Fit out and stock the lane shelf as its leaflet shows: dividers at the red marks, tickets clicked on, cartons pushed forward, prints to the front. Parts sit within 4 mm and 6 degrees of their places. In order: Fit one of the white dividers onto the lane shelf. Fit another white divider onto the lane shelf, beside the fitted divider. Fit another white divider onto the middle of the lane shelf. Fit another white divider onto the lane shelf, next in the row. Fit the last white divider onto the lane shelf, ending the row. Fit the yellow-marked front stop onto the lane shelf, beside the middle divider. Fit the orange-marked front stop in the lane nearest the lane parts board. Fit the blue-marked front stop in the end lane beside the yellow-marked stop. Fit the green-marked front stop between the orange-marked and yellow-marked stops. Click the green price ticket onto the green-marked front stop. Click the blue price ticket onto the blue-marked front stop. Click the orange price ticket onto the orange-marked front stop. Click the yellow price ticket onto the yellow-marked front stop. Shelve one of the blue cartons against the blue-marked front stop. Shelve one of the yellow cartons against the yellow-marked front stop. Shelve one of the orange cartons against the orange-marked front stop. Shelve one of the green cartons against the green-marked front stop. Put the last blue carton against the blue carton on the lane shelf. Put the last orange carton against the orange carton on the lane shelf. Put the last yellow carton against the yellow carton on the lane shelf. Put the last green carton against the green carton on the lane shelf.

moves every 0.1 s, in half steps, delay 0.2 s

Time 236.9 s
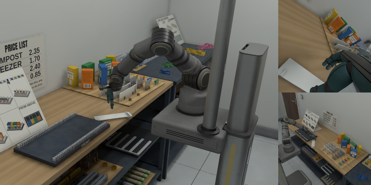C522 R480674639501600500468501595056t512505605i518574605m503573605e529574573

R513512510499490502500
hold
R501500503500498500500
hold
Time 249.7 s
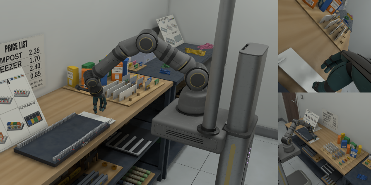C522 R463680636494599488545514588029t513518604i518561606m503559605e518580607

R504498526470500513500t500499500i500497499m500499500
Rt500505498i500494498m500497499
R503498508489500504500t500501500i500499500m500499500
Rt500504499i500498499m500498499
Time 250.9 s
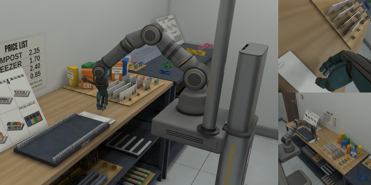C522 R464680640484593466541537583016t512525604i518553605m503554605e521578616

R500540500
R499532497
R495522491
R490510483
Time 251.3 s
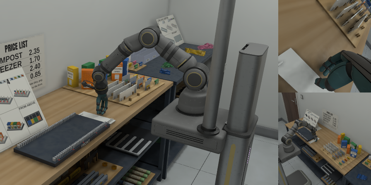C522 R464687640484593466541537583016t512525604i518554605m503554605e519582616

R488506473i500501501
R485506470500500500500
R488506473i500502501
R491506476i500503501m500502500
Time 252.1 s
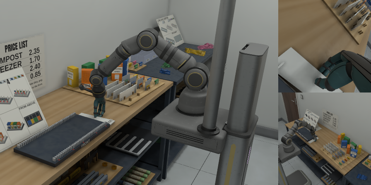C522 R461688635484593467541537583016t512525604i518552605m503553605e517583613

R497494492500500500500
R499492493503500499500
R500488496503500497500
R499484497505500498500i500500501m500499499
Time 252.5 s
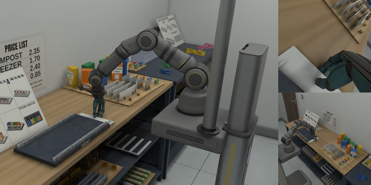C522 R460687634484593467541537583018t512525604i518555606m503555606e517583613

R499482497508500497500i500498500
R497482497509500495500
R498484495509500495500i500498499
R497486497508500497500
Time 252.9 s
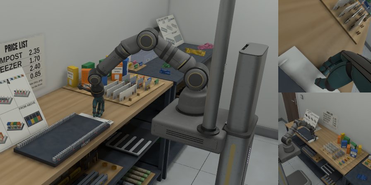C522 R460685633485594470542533584017t513525604i518555606m503554605e517582611

R498488495508500497500
R498488495
R498488495506500496500e500500496
R498488495506500496500
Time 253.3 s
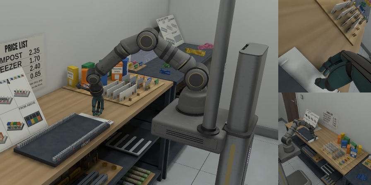C522 R460683632487596475543529586017t513525604i518554605m503554605e517582609

R498490495509500495500
R496490494508500497500
R496492494510500498500
R497492492511500500500
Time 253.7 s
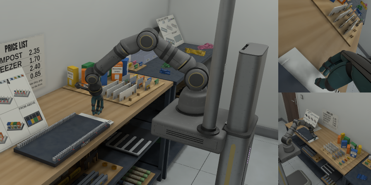C522 R459682632489597478543525587017t513525604i518554605m503554605e517582607

R497492492513500501500
R498492490512502503500
R497494492512502503500
R498496490512502503500
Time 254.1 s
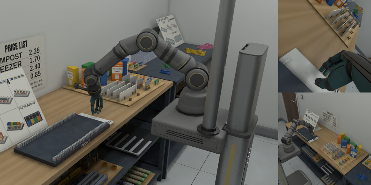C522 R459681630489598484543519588017t513525604i518554605m503554605e516582605

R498496490512502503500
R496496489512502503500
R496496489514500504500
R496498489514500504500
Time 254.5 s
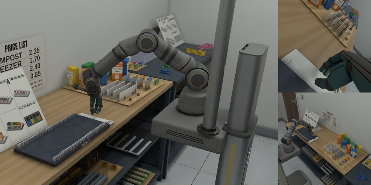C522 R458680629488599490544514589017t513525604i518554605m503554605e516582601

R498500490513500506500
R498500490513502506500
R498500490515502506500
R498500488515502506500
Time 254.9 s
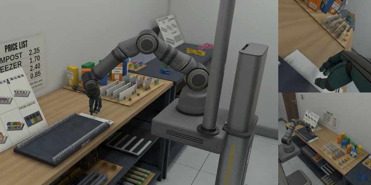C522 R457680627485599497544509589017t513525604i518554605m503554605e516582598

R498502488517500505500
R498502490515500504500
R499502493512500503500
R497500497
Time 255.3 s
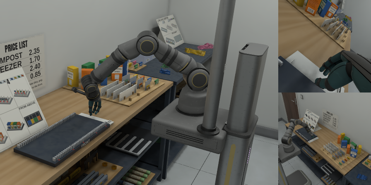C522 R457680626482598505544503590017t513525604i518554605m503554605e516583594

R500498500504500502500
R499498502
hold
hold
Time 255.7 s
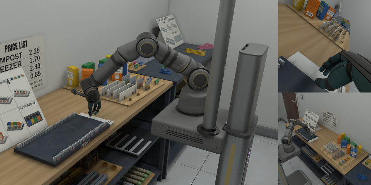C522 R456680625481598510544500590017t513525604i518554605m503554605e515584592

R503500508492500499500
R508498517483498499500
R513494532468496499500
R517492542457496499500
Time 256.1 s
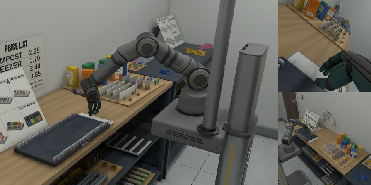C522 R457680626482598507544502590017t513525604i518554605m503554605e516583594

R519494547449494498500
R518494549446494499500
R517496542452496499500
R514496534463496499500
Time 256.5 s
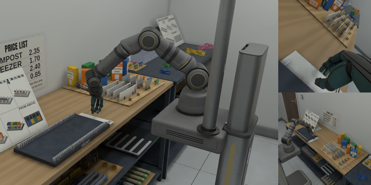C522 R459679631483597482542523588017t513525604i518554605m503554605e519578605

hold
R503498512
hold
hold
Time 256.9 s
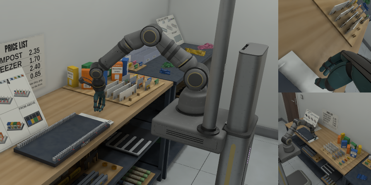C522 R461679635483593467541537584017t513525604i518554605m503554605e521577613

hold
hold
R502514501
R503528499498500499500
R503540499
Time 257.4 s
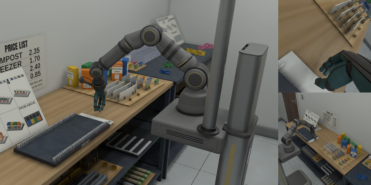C522 R461679635483593467541537584017t513525604i518554605m503554605e521578613

R500544500
R500540500
R500532500
R500520496
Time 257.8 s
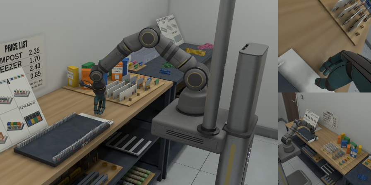C522 R461685635484593466541537583017t513525604i518554605m503554605e518581614

R497510492
R496504489
R494504489
hold
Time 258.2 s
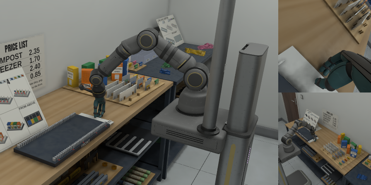C522 R461688634484593466541537583016t513525604i517553605m503554605e517582613

R497502492
R498498495
R498494495i501501500
R498492495500500500500
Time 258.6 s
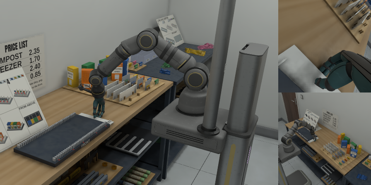C522 R460688633484593467541537583016t513525604i517553605m503554605e517583613

R498488495503500499500m500499500
R498486495503500497500i500499500
R498484495505500498500
R496482494506500496500i499498500m500497500
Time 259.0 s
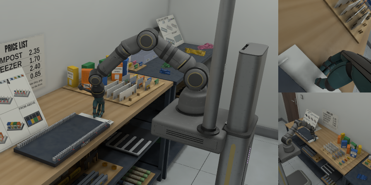C522 R460687633484593467541536584018t513525604i518556605m503556606e517582612

R497480492509500495500i499497500
R497482492509500495500m501496499
R495484491508500497500i500496499m501495498
R495486491505500498500
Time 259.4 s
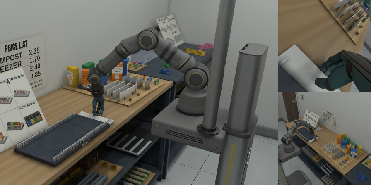C522 R460684633486595471542532585019t513525604i518556606m503556606e517581610

R496488489505500498500i500496499m500495498
R496490489506500496500i500496499
R494490489508500497500m500495499
R495492487508500497500i500496499
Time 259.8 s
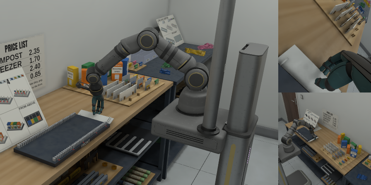C522 R460682632488596474543528586018t513525604i518555606m504555605e517581608

R495492487508500497500
R495492487510500498500
R493494486509500499500m499496498
R494496484510500502500i499497499e498500488
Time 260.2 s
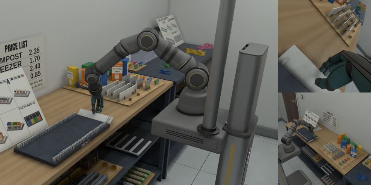C522 R459680631490597479544523587017t513525604i518554605m504554605e517581606

R494496484510500502500
R494498482512500503500m500497500
R494500482512502503500
R494502482512502503500i500499500
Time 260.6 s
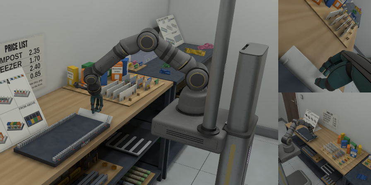C522 R459679630489598485544518588015t513525604i517552605m503552604e517581604

R494502482509502504500
R493504482511500505500m500498501
R493506482511500505500
R493508482512500507500i501500500
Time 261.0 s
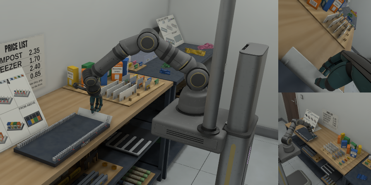C522 R458678629488599492544513589015t513525604i517552605m503553604e517581601

R493510480512500507500m501499501
R493512480512500507500
R493512482513500506500m501499502
R494506489515502504500i500501501m500501501
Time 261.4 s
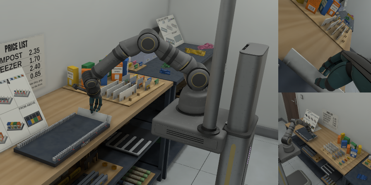C522 R458678627485599499544508590015t513525604i518552605m504552604e516582597

R498500490515502504500i500501500
R499500493511500505500
R499500497507500503500
hold
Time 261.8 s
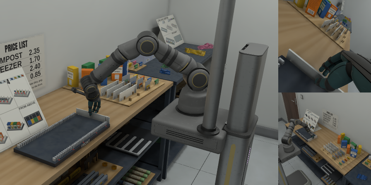C522 R456679625483598507544502590016t513525604i518553605m504553606e516583593

Rm500501499
hold
hold
R509506499500498500500
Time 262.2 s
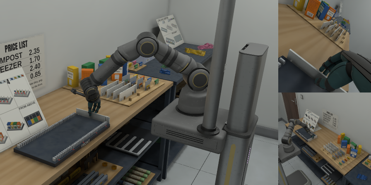C522 R456679624482598509544500590016t513525604i518553605m504554605e516583592

R517512496500496500500
R517512496
hold
hold
hold
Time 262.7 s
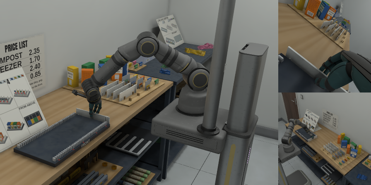C522 R458681624481598509543500590016t513525604i518553605m504554605e516583592

hold
Rt501508500i499490499m500490499
hold
hold
hold
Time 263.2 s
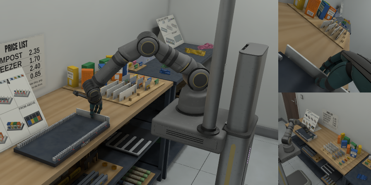C522 R458681624481598509543500590008t513528605i518549605m504549605e516583592

Rt500504499i500497499m500498499
Rt499506499i501496499m500497499
Rt499508498m500496498
Rt499509498i500495499m500495498
Rt499510497m500494498
Rt499511497i499494498
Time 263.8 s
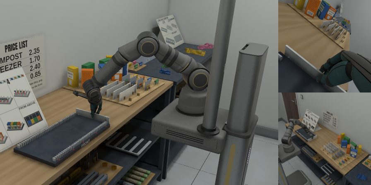C522 R458681624481598509543500590000t513532605i518544605m503544604e516583592

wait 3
R500490500
R500480500
R499468502
R499460502
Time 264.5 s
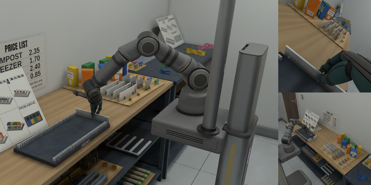C522 R458680624481598509543500590000t512532605i518544605m503544605e516582592

R501458503
R501462503
hold
hold
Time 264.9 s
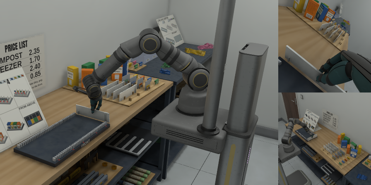C522 R458674624481598509543500591000t512532605i518544605m503544605e519579592

hold
hold
hold
R498484499
R497468497497500501500
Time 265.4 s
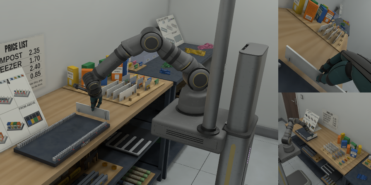C522 R458673624481598509543500590000t512532605i518544605m503544605e519578592

R494444489497500503500
R492432483494500504500
R486450472491500505500
R482482466489498506500
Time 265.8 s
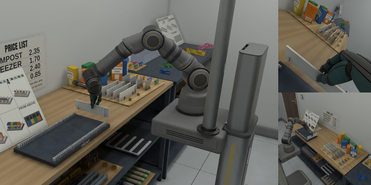C522 R458666622480598507543502590000t512532605i518544605m503544605e522575592

R483512469489498506500
R488524477
R494522489
R498514495497500501500
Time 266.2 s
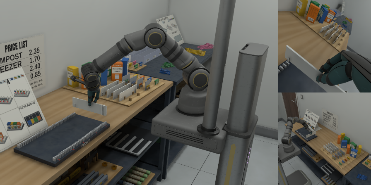C522 R455665617477597502542508590000t512532605i518544605m503544605e522574592

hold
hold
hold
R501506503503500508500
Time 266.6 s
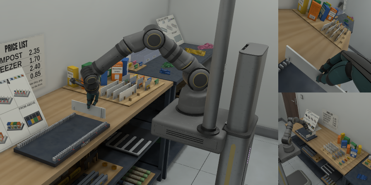C522 R454667616477597501542509590000t512532605i518544605m503544605e521575592

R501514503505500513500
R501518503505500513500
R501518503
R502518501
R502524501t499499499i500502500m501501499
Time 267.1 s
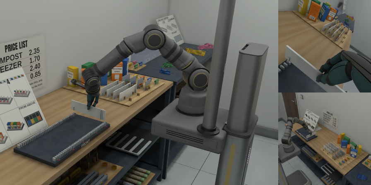C522 R454669617472596503541509591000t512533605i518542605m503543604e522575591

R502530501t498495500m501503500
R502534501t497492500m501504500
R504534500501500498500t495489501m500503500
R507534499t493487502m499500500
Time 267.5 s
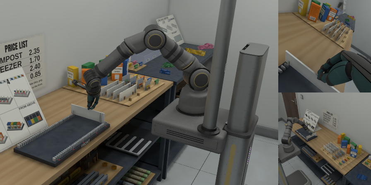C522 R454669616470595504541510591000t514536603i518545605m504544604e522575590

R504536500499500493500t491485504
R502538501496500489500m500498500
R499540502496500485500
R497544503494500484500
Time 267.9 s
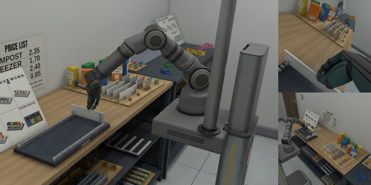C522 R455670616469595504541510591000t517534602i518545605m503545604e522575590

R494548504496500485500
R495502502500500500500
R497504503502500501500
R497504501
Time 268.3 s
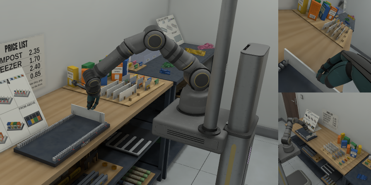C522 R455670616474596501541510590000t516535602i518545605m504544604e521576591

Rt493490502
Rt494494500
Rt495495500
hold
